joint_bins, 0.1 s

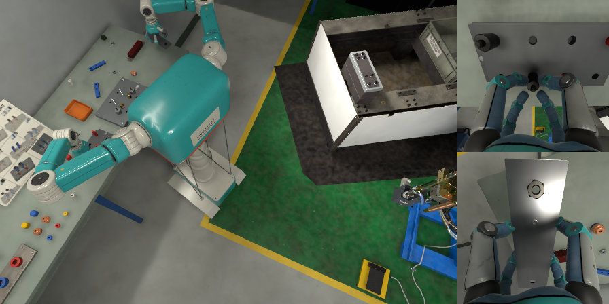R joints 78 64 -69 93 94 -90 2, 497 -300 140, -1 0 -100, 72 70 -1, 53, tips 0 -35 123, 34 0 122, 0 32 122, -31 0 122. L joints 52 102 -69 131 -92 66 12, 305 421 62, 0 -1 -100, 86 -51 0, 25, tips 0 20 122, 18 0 122, 0 -19 122, -18 0 122. Torso joints 453. Base. Camera -574 390 1298, 25 -31 -92, -79 -62 -1

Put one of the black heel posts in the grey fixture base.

128 128 128 128 128 128 128 77 128 128 128 128 128 128 128 128 128 128 128 128 127 127 127 128 126 127 129 57 128 128 128 129 128 128 128 128 128 127 128 128 128 128 128 128
